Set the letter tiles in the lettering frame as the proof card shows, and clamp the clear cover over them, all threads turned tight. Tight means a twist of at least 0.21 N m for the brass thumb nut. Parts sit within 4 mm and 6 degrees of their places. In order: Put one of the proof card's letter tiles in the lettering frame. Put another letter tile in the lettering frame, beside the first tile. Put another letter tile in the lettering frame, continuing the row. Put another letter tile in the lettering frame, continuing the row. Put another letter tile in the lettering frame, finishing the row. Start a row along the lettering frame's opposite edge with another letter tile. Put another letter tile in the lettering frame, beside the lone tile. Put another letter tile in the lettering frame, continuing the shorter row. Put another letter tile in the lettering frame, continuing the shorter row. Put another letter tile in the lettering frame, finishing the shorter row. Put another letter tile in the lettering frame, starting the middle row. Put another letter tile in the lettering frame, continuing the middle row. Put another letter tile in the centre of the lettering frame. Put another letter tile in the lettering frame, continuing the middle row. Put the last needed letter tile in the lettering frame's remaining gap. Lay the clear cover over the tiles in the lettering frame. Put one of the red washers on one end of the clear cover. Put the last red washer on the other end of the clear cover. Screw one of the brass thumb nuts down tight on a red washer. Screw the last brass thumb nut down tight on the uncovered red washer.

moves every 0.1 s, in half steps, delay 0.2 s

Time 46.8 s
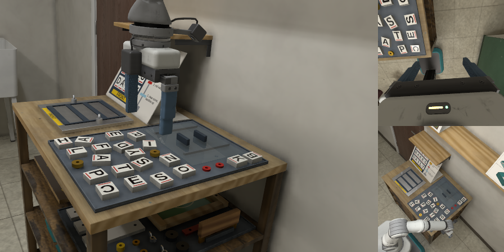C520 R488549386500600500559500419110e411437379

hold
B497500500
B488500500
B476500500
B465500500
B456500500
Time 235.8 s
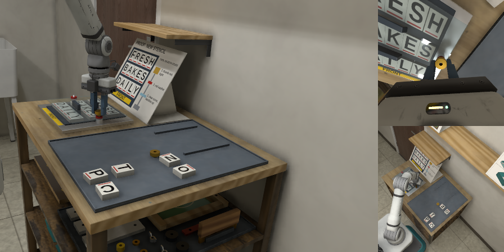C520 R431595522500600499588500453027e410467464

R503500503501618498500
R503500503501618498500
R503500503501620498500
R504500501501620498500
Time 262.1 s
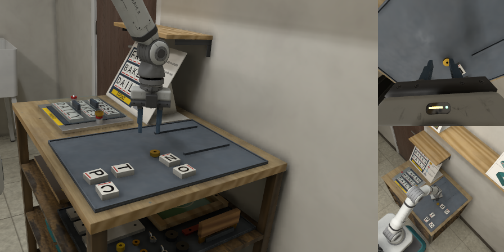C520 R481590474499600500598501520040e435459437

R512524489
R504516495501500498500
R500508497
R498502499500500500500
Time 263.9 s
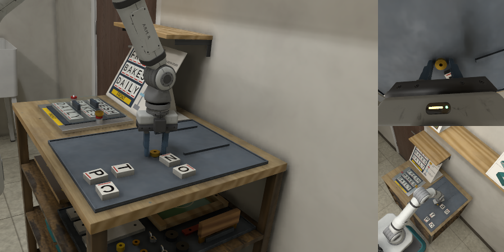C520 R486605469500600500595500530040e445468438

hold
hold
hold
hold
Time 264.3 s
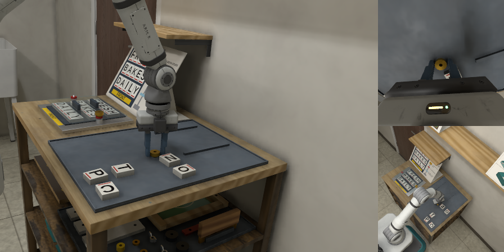C520 R486604469500600500595500530030e445468439

hold
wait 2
R498478499
R496452502
R480428522500496500500
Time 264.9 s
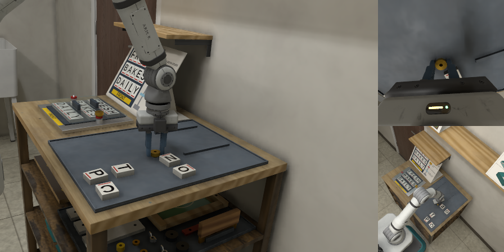C520 R486604469500600500595500530029e445468439

R457422547500488500500
R434440573500472500500
R419466588500456500500
R416486594500440500500
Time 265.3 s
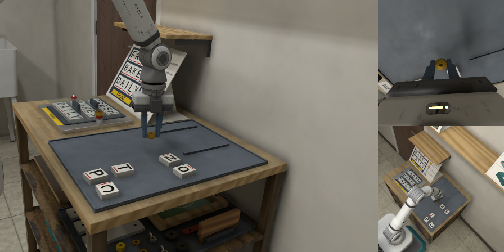C520 R480590476500600500594500535029e437460437

R418494593500430500500
R419498591502426501500
R420500590502426501500
R420500590500426500500
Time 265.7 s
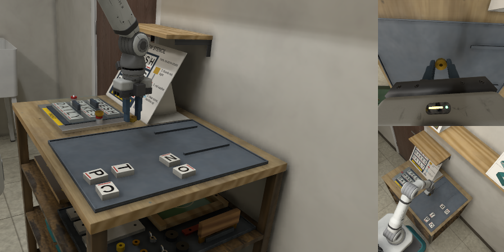C520 R462587494501600500570500572029e426458445

R419500588500426500500
R420500590502426501500
R421500588502426501500
R421498588500426500500
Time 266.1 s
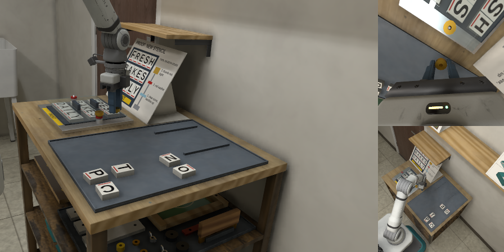C520 R445587513501600500523500597029e417461454

R419500588500426500500
R420500590502426501500
R421500588502426501500
R421498588500426500500
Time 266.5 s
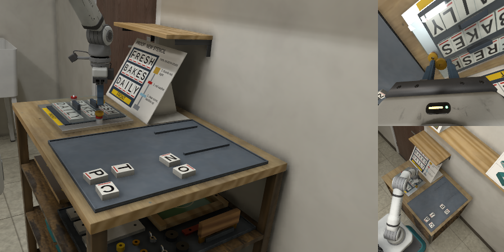C520 R429588531501600500471501596029e408466464

R419498591500428500500
R416500594500432500500
R416500594502438501500
R419500588502454501500
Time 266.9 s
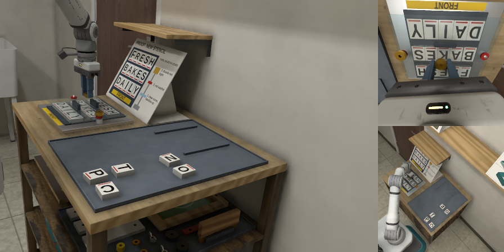C520 R412587549501600499427501568029e399474473

R428502580502472501500
R447502560
R466502539500496500500
R480502522
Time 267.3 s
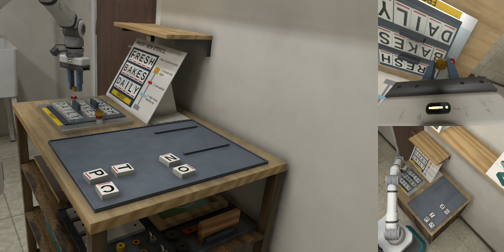C520 R396588567500600500410500544029e391487482

R487504513
hold
R499500502
hold
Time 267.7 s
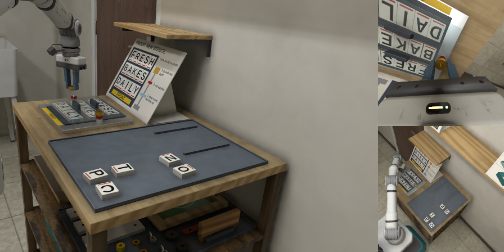C520 R392589571500600500410501543029e388493485

hold
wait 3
R501508506502500501500
R504516511
R504522511
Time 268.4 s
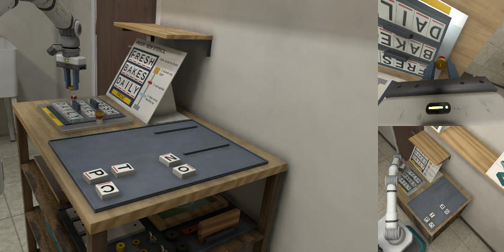C520 R392589571500600500410500543029e388494485

R504518508
R500514503
R502510501
R500506500
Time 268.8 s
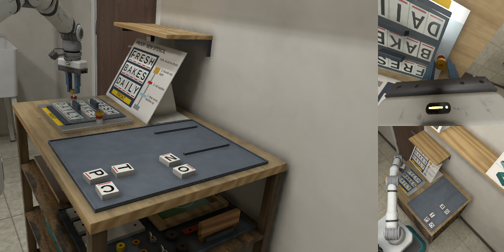C520 R392593573500600500410500543029e388498487

R500506500
hold
R500504500
hold
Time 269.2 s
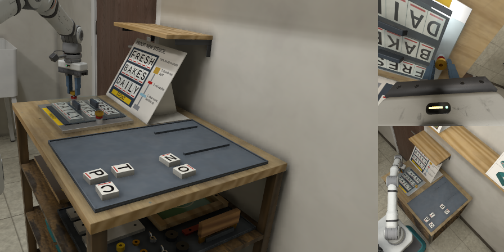C520 R392595573500600500410500543029e389499487

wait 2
R500502500500528500500
R500502500500560500500
R500502500500588500500
R500502500500606500500
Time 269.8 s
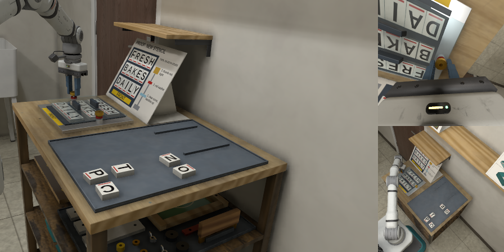C520 R392595573500600500413500549029e389499488

R500502500500616500500
R500502500500618500500
R500502500500618500500
R499502502500618500500
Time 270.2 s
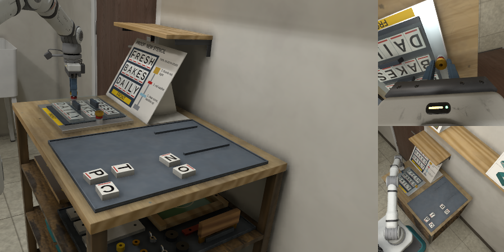C520 R392595573500600500466500594029e388499488

R500502503500618500500
R500502503502618501500
R502502501502618501500
R502502501500618500500
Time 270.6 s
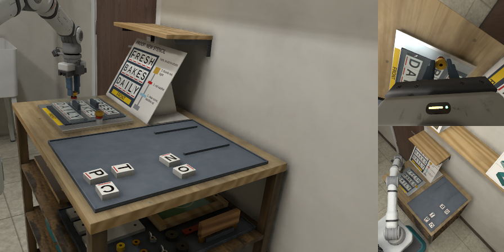C520 R392595573500600500547500588029e388500488

R502502501500618500500
R502502501500618500500
R502502501500620500500
R502502501500620500500
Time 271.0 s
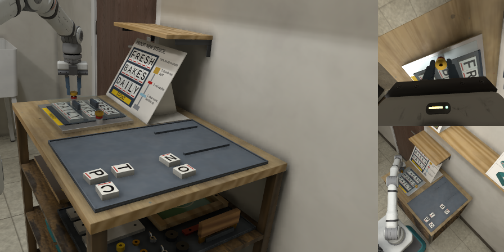C520 R392595573500600500597500524029e388500488

R502502501501618498500
R502502501501618498500
R502502501502618501500
R502502501502618501500
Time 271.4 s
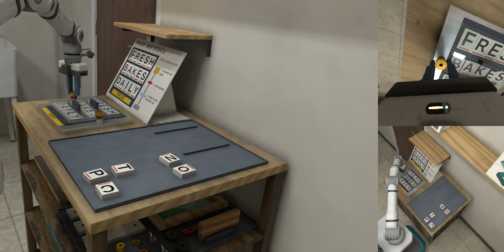C520 R392595573500600500582500443029e388500488

R502502501500618500500
R502502501501618498500
R502502501501618498500
R502502501500618500500
